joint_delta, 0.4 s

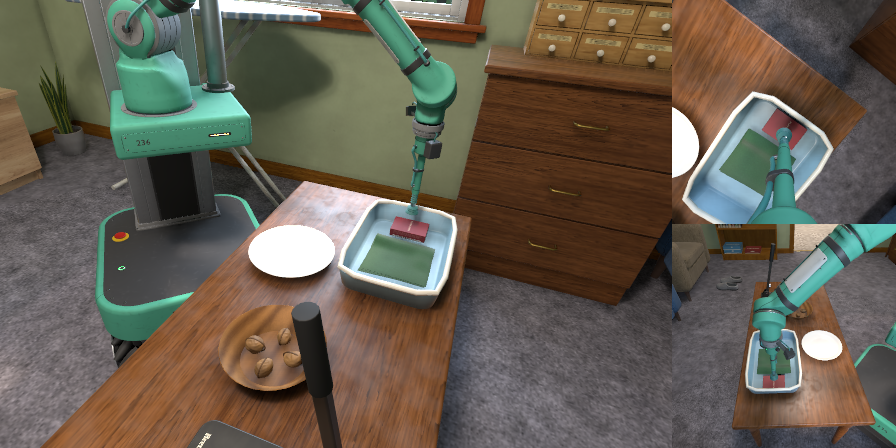R joints -55 45 26 63 -14 54 40, 432 526 505, 0 0 -100, 0 100 0, 40. Torso joints 331. Camera 1123 -33 1022, -75 38 -55, 42 91 5

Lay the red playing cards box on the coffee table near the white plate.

R501534506480507476506500
